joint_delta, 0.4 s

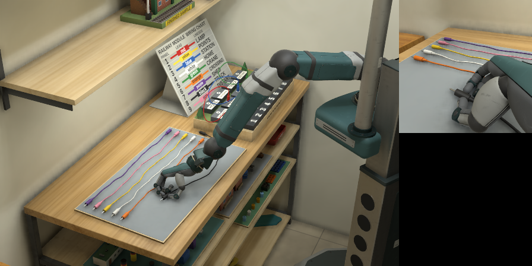R joints -72 72 75 -19 54, 259 714 825, -33 55 -76, 86 52 0, 4, tips 18 32 106, 18 58 107, 7 43 74. Torso joints 697. Base. Camera -1200 1541 2102, 71 -47 -52, -55 -84 0

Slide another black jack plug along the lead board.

R499521519395589497t500502500i500498500m500500498 B500500500
